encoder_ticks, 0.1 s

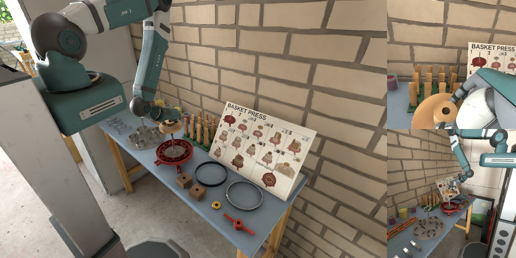R joints -2 73 140 -80 47, 402 46 1052, 30 45 -84, 83 -56 0, 20, tips 14 22 124, 14 69 125, 7 45 63. Torso joints 989. Base. Camera -139 -568 1535, 63 55 -55, 62 -78 -7
2028,2873,3636,1137,2583,20,14,22,124,14,69,125,7,45,63,989,0,0,2048

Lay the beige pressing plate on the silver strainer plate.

2028,2884,3627,1135,2583,6,16,43,119,18,49,119,7,44,63,989,0,0,2048
